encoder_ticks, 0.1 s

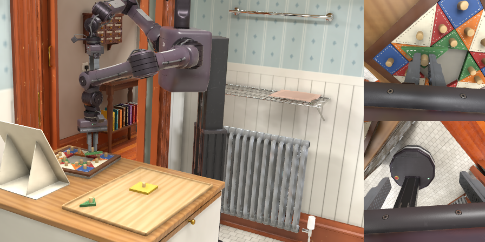R joints -41 142 60 114 -77 38 154, 423 -161 338, -4 3 -100, 10 -99 -4, 110. L joints 88 44 -107 100 -72 -5 66, 464 201 76, 0 0 -100, 98 19 0, 11. Torso joints 785. Base. Camera 631 2052 682, -27 -93 -25, -96 27 5
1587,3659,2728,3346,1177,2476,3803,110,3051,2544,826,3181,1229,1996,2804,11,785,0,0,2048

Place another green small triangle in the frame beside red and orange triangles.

1589,3659,2729,3345,1176,2479,3801,110,3057,2439,822,3083,1231,2029,2791,0,783,0,0,2048
